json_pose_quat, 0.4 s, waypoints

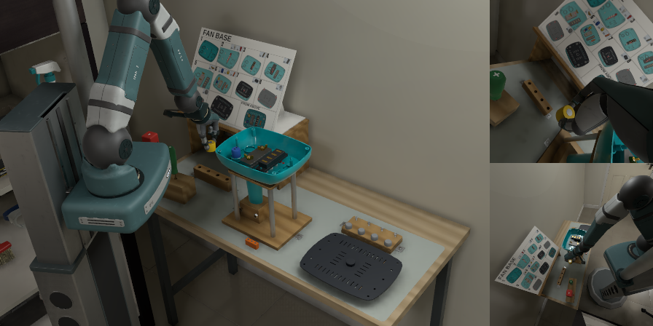R 171 450 237, -1 -2 -100, 27 96 -2, 14, tips 16 27 124, 15 68 125, 7 45 63. Base. Camera 659 -1098 1194, -20 82 -54, 98 19 -7
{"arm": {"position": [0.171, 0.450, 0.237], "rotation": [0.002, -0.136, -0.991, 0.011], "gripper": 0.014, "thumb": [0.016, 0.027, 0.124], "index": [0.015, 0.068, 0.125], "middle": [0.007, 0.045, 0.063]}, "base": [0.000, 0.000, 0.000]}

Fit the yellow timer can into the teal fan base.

{"arm": {"position": [0.243, 0.445, 0.329], "rotation": [0.004, -0.209, -0.978, 0.025], "gripper": 0.000, "thumb": [0.018, 0.053, 0.115], "index": [0.019, 0.042, 0.116]}}
